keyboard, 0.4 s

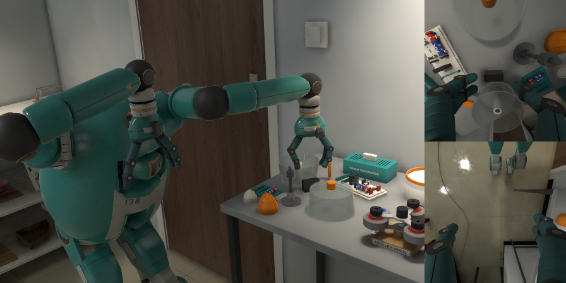R -179 433 1054, 0 100 0, 70 0 72, 126, tips 0 -75 146, 12 74 147, -12 74 147. L 248 548 1314, 0 100 0, -99 0 -12, 61, tips 0 40 146, 12 -39 147, -12 -38 147. Base. Camera 643, -3 33 94, 100 8 0

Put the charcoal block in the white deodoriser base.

L> d3 f44 w8 q4
